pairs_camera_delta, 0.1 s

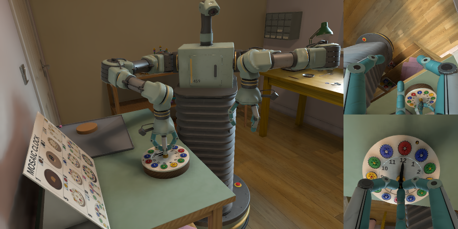R -26 146 963, 6 92 38, -6 -38 92, 10, tips 0 -13 131, 11 7 132, -11 7 131. L 294 34 951, 6 92 39, 24 37 -90, 80, tips 0 48 147, 42 -24 147, -41 -24 146. Base. Camera 1368, -6 -92 -39

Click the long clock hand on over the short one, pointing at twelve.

R: position x=+1 y=+19 z=+10 rotation rx=+0.7 ry=+0.0 rz=+0.1 grip=-10 thumb thumb_x=+0 thumb_y=+10 thumb_z=-6 index index_x=-15 index_y=-9 index_z=-11 middle middle_x=+15 middle_y=-9 middle_z=-11 | L: position x=+0 y=+1 z=-1 rotation rx=+0.1 ry=+0.0 rz=-0.1 grip=+1 thumb thumb_x=+0 thumb_y=+0 thumb_z=+0 index index_x=+0 index_y=+0 index_z=+0 middle middle_x=+0 middle_y=+1 middle_z=+0 | base forward=+0 left=+0 turn_left=+0.0
